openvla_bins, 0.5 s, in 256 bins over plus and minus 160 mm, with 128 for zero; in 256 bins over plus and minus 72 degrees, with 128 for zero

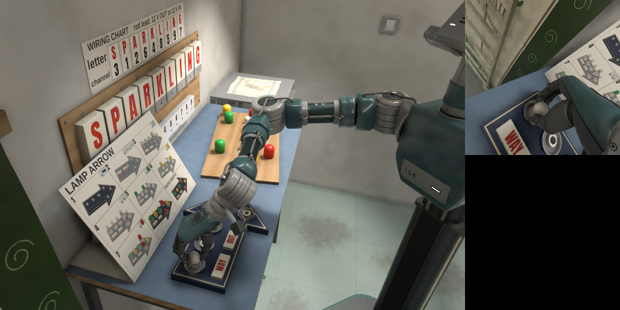R -94 256 867, -3 84 54, -98 9 -20, 19, tips 16 31 124, 24 64 125, 6 65 125, -9 41 57, -21 41 52. Base. Camera 758, 3 -83 -55

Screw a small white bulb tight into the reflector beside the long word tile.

126 128 127 124 215 185 11 127 125 130 128 131 130 128 130 129 127 129 127 128 128 128 128 128 128
